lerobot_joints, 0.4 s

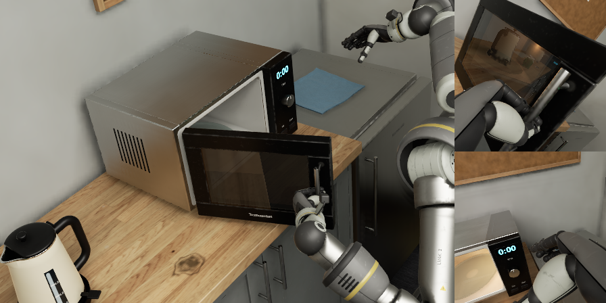R joints 135 51 -75 141 -113 90 -37, 505 -74 1259, 49 62 -62, 81 -58 6, 81, tips 13 -10 103, 18 89 104, 3 90 105, -11 90 102, -24 88 86. L joints -14 39 52 131 121 -70 30, 388 287 1071, -4 -96 -27, -100 4 -1, 0, tips 12 -37 103, 18 -41 105, 4 -37 102, -11 -43 102, -23 -47 92. Torso joints 204. Camera -306 1286 2056, 58 -59 -57, -77 -63 -13
{"right_j1.pos": 135.0, "right_j2.pos": 50.9, "right_j3.pos": -75.2, "right_j4.pos": 141.1, "right_j5.pos": -112.9, "right_j6.pos": 90.0, "right_j7.pos": -36.7, "right_grip.pos": 100, "right_thumb_x.pos": 12.5, "right_thumb_y.pos": -10.3, "right_thumb_z.pos": 103.3, "right_index_x.pos": 17.8, "right_index_y.pos": 89.0, "right_index_z.pos": 104.3, "right_middle_x.pos": 3.3, "right_middle_y.pos": 89.6, "right_middle_z.pos": 105.3, "right_ring_x.pos": -10.6, "right_ring_y.pos": 89.9, "right_ring_z.pos": 102.2, "right_little_x.pos": -23.7, "right_little_y.pos": 87.8, "right_little_z.pos": 85.8, "left_j1.pos": -13.9, "left_j2.pos": 39.2, "left_j3.pos": 51.8, "left_j4.pos": 131.0, "left_j5.pos": 121.1, "left_j6.pos": -69.8, "left_j7.pos": 29.8, "left_grip.pos": 0, "left_thumb_x.pos": 12.3, "left_thumb_y.pos": -36.7, "left_thumb_z.pos": 102.7, "left_index_x.pos": 17.9, "left_index_y.pos": -41.2, "left_index_z.pos": 105.1, "left_middle_x.pos": 3.9, "left_middle_y.pos": -37.3, "left_middle_z.pos": 101.8, "left_ring_x.pos": -10.6, "left_ring_y.pos": -43.3, "left_ring_z.pos": 102.5, "left_little_x.pos": -23.3, "left_little_y.pos": -46.5, "left_little_z.pos": 91.6, "t1.pos": 204.2}

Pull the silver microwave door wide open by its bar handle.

{"right_j1.pos": 134.9, "right_j2.pos": 51.0, "right_j3.pos": -75.2, "right_j4.pos": 141.0, "right_j5.pos": -113.0, "right_j6.pos": 89.9, "right_j7.pos": -36.7, "right_grip.pos": 100, "right_thumb_x.pos": 12.5, "right_thumb_y.pos": -10.3, "right_thumb_z.pos": 103.3, "right_index_x.pos": 17.8, "right_index_y.pos": 89.0, "right_index_z.pos": 104.3, "right_middle_x.pos": 3.3, "right_middle_y.pos": 89.6, "right_middle_z.pos": 105.3, "right_ring_x.pos": -10.6, "right_ring_y.pos": 89.9, "right_ring_z.pos": 102.2, "right_little_x.pos": -23.7, "right_little_y.pos": 87.8, "right_little_z.pos": 85.8, "left_j1.pos": -14.8, "left_j2.pos": 39.3, "left_j3.pos": 62.4, "left_j4.pos": 117.4, "left_j5.pos": 124.9, "left_j6.pos": -78.6, "left_j7.pos": 25.0, "left_grip.pos": 1, "left_thumb_x.pos": 19.4, "left_thumb_y.pos": -71.1, "left_thumb_z.pos": 79.5, "left_index_x.pos": 14.5, "left_index_y.pos": -17.0, "left_index_z.pos": 90.3, "left_middle_x.pos": 4.4, "left_middle_y.pos": -31.6, "left_middle_z.pos": 97.7, "left_ring_x.pos": -9.6, "left_ring_y.pos": -38.1, "left_ring_z.pos": 100.4, "left_little_x.pos": -20.2, "left_little_y.pos": -42.4, "left_little_z.pos": 90.4, "t1.pos": 204.2}
